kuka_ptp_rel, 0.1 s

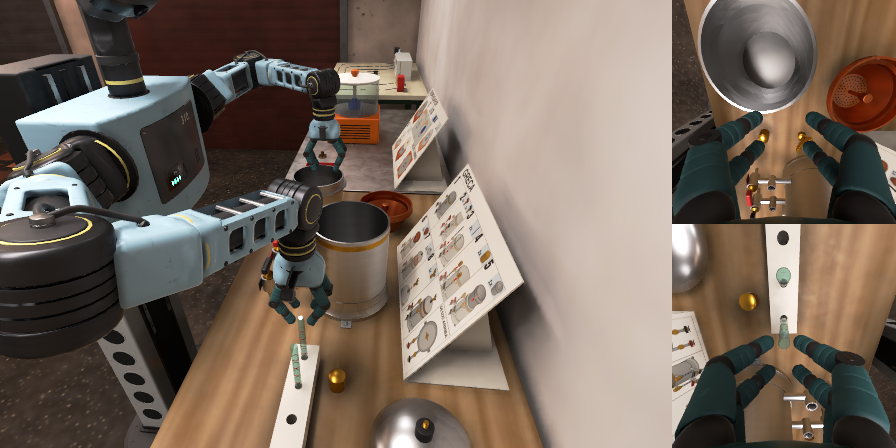R joints 107 56 -115 126 -89 75 69, 380 -184 143, 0 1 -100, -100 1 0, 19, tips 19 -18 131, 19 18 131, -19 17 131, -19 -18 131. L joints 128 85 -124 129 -86 90 42, 363 321 201, 0 0 -100, 100 -1 0, 44, tips 19 30 131, 19 -30 131, -19 -30 131, -19 30 131. Torso joints 652. Base. Camera 492 -646 634, -9 83 -55, 100 10 -2

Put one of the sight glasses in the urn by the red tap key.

R: GRIP(17.1)
R: SET_thumb({thumb_x 0.0, thumb_y 2.5, thumb_z 0.0})
R: SET_index({index_x 0.0, index_y -2.5, index_z 0.0})
R: SET_middle({middle_x 0.0, middle_y -2.2, middle_z 0.0})
R: SET_ring({ring_x 0.0, ring_y 2.9, ring_z 0.5})
L: GRIP(43.7)
